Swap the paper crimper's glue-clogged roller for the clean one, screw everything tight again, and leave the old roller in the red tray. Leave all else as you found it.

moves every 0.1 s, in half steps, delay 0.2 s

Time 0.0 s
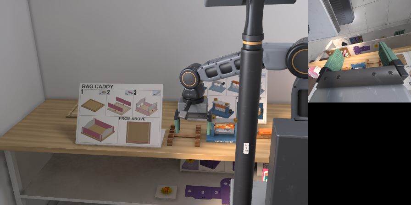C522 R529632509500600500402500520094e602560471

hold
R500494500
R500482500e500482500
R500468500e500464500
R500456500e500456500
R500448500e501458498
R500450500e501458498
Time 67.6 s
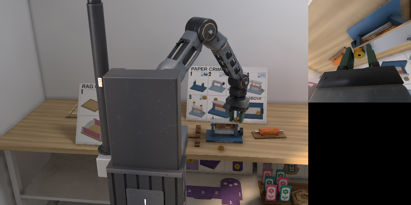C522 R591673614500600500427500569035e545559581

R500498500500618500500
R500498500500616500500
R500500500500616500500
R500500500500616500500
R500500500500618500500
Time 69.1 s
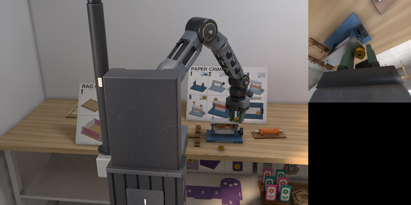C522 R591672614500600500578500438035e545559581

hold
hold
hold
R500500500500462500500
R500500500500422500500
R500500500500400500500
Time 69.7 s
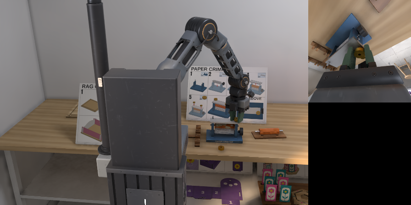C522 R591672614500600500579500439026e545559581

R500500500500390500500
R500500500500384500500
R499502502500384500500
R497502500500384500500
R497502500499384502500
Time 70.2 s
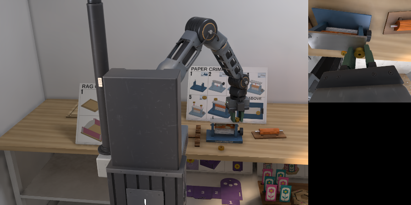C522 R592672614501600500594499535026e545559581

R497502500499384502500
R498502499500382500500
R498502499499382502500
R498502499499384502500
R497502500499382502500
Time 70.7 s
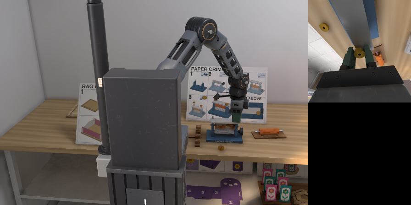C522 R592672614501600500510500600026e545559581

R498502499499384502500
R498502499499382502500
R498502499499382502500
R498502499499384502500
R498502499500384500500
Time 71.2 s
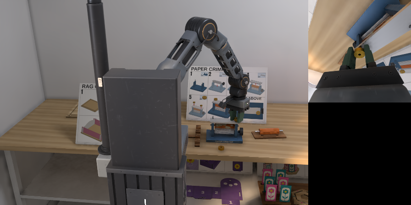C522 R592672614500600500414500552026e545559581

R498502499500382500500
R498502499499382502500
R498502499500382500500
R498502499500384500500
R498502499500392500500
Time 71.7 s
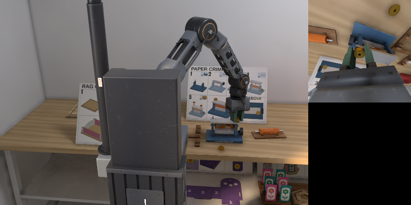C522 R591672614500600500416500446026e545559581

R498502499500406500510
R498502499500438500509
R498502499500470500500
hold
R502500501500498500500
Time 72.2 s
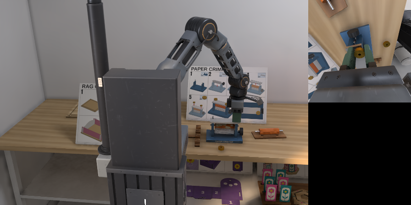C522 R591672614500600500482500402031e545559581

hold
R500500500
hold
hold
R500500500500538500500
R500500500500576500500
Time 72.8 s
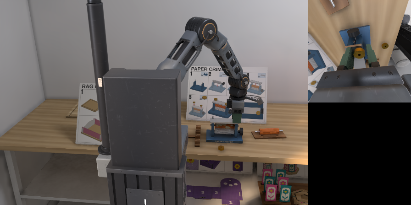C522 R591672614500600500485500401035e545559581

R500500500500596500500
R500500500500608500500
R500500500498612499500
R500500500498612499500
R500500500500612500500
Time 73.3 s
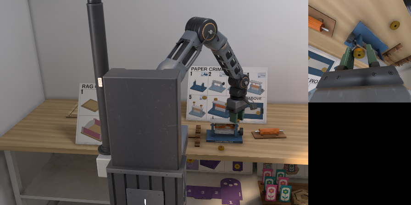C522 R591672614500600500412500452035e545559581

R500500500500614500500
R500500500500612500500
R500500500500612500500
R500500500500614500500
R500500500500614500500
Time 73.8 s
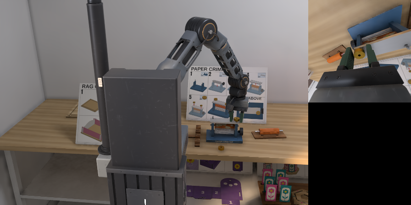C522 R591672614500600500416500555035e545559581

R500500500500612500500
R500500500500614500500
R500500500500612500500
R500500500500614500500
R500500500500614500500
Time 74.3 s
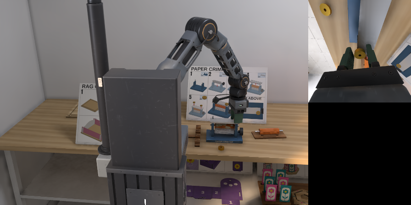C522 R591672614500600500510500600035e545559581

R500502500500612500500
R500502500500606500500
R500500500498594499465
R500498500498562499500
R499498502500528500500
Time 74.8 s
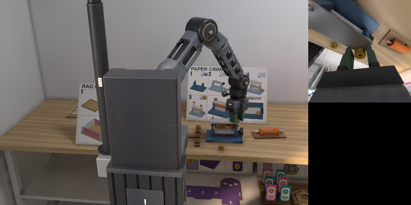C522 R591673614500600500590500544035e545559581

R500500500500510500500
hold
hold
hold
hold
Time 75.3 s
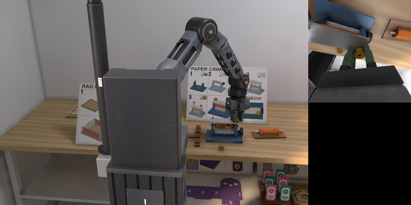C522 R591672614500600500595500531026e545559582

R498500499500456500500
R498500499500410500500
R498500499500392500500
R498498499500386500500
R498498499500382500500
R498498499500380500500
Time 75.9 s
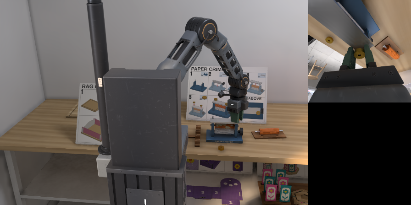C522 R591672614501600500548500588026e545559581

R498496499499382502500
R498496499499380502500
R498496499502380501500
R498494499500382500500
R498494499500382500500
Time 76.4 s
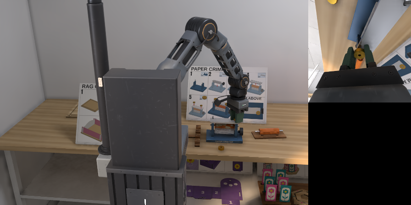C522 R591672614500600500441500581026e545559581

R498494499499384502500
R498492499499382502500
R498492499500382500500
R498492499500382500500
R498492499500382500500
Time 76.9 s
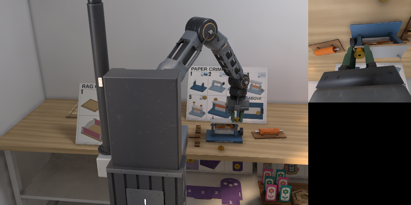C522 R592672614500600500402500481026e545559581

R498492499500382500500
R498492499500384500500
R498492499500382500500
R498492499500386500500
R498492499500396500500
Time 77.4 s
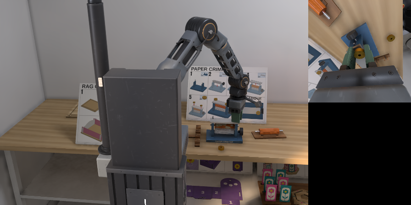C522 R592672614500600500474500403026e545559581

R500494500500414500500
R500500500499450502500
hold
R499498502500498500500
hold
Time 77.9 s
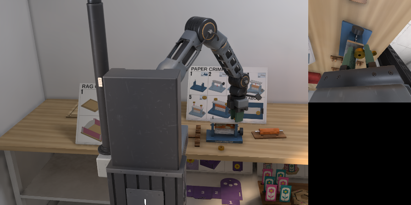C522 R591671614500600500536500407026e544559581

R498498499
R500488497
R501478487500504500500
R498482456500516500500
R498498426500530500500
R500518409500538500500
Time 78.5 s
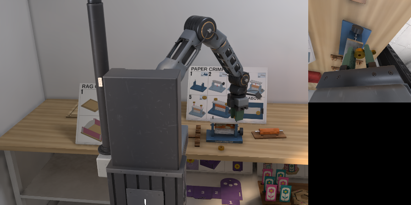C522 R591668612500600500534500406026e543556578

R498536411500540500500
R499558428500536500500
R498574453498526499500
R498586477497514500500
R501584493
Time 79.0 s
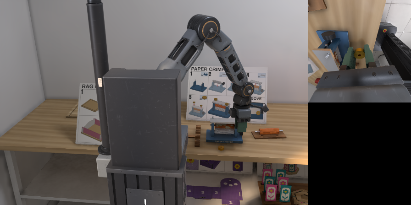C522 R592678590500600501500501400026e550559571

R500566500
R500544500501500498500
R499524502
R500512500
R500506500
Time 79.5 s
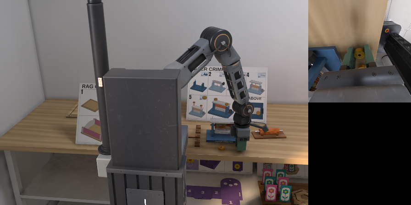C522 R591696588500600500496500400026e559570574

R500504500
hold
hold
R500502500500500500514
hold
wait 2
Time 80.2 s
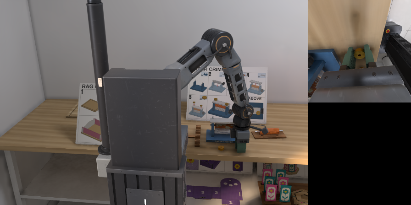C522 R592697588500600500496500400026e559570574

hold
hold
R500490500500500500518
R500476500
R499450502
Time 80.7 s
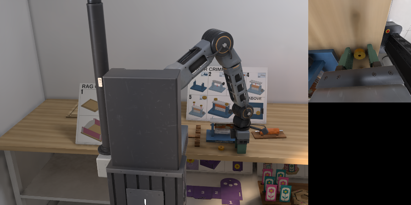C522 R592697588500600500496500400049e559570574

R499422502
R495408509500502500500
R490406521499506502500
R487412539499508502500
R478424558500508500500
